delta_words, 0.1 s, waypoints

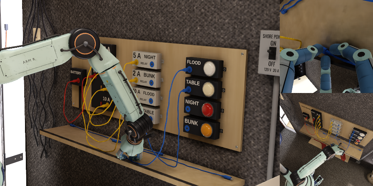R -35 564 1747, -16 67 73, -3 73 -68, 14, tips 0 -15 146, 13 7 146, -13 6 146. Base. Camera 583, 0 18 98, 100 -2 0

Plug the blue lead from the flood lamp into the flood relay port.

R right 13 down 3 away 11 tipaway 0 open 2t500500500i500500500m500502500 B500499500
